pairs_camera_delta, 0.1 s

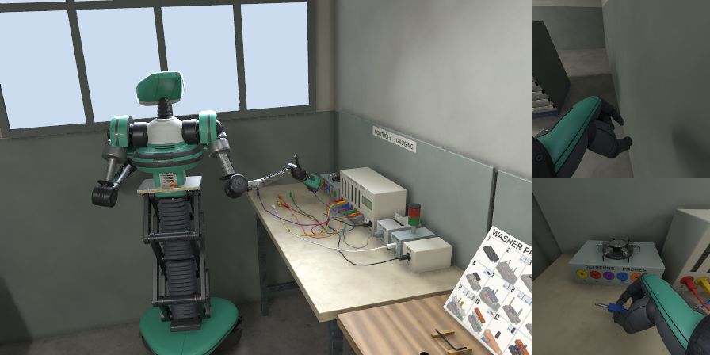R 249 61 2392, 4 61 79, 100 -4 -1, 2, tips 15 34 124, 16 57 125, 7 45 63, -10 42 56, -22 42 51. L -837 56 2457, -14 61 78, 94 -16 29, 13, tips 15 -27 125, 15 -66 125, 6 -43 74, -10 -40 66, -22 -39 60. Base. Camera 850, -5 -95 -30

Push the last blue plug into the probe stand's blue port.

R: position x=-4 y=-5 z=-2 rotation rx=+0.4 ry=+9.0 rz=+2.9 grip=-1 thumb thumb_x=+3 thumb_y=+24 thumb_z=-10 index index_x=+5 index_y=-24 index_z=-11 middle middle_x=+0 middle_y=-1 middle_z=+0 ring ring_x=+0 ring_y=+0 ring_z=+0 little little_x=+1 little_y=-1 little_z=+0 | L: position x=+0 y=+0 z=+0 grip=+1 thumb thumb_x=+0 thumb_y=+0 thumb_z=+0 index index_x=+0 index_y=+0 index_z=+0 middle middle_x=+0 middle_y=+0 middle_z=+0 ring ring_x=+0 ring_y=+0 ring_z=+0 little little_x=+0 little_y=+0 little_z=+0
